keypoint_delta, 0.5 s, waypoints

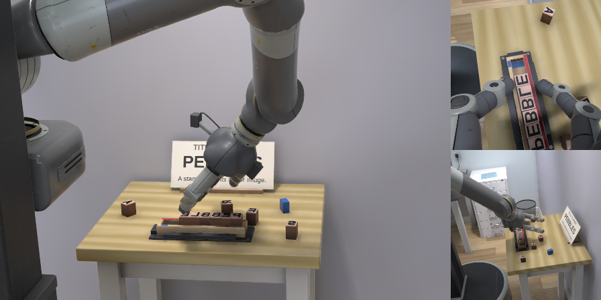R -78 509 1389, -57 78 28, 40 -4 92, 33, tips 0 -29 176, 30 126 155, 0 27 178, -30 126 155. Camera 587, -1 29 96, 100 3 0

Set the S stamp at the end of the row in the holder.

R507501456545498592587498544t500500500i500500500m500500500r500500500
